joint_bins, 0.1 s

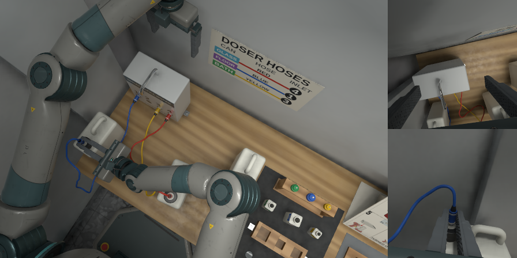R joints 104 -11 -124 114 142 32 140, 358 361 1032, -8 95 -29, 100 8 0, 15. L joints 111 19 -85 44 -84 113 -153, 755 243 1262, 0 0 -100, 0 -100 0, 128. Torso joints 723. Camera 422 -56 2000, 20 13 -97, 57 -82 0

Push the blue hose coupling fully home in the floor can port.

130 128 130 128 131 127 128 0 128 128 128 127 128 128 127 255 128
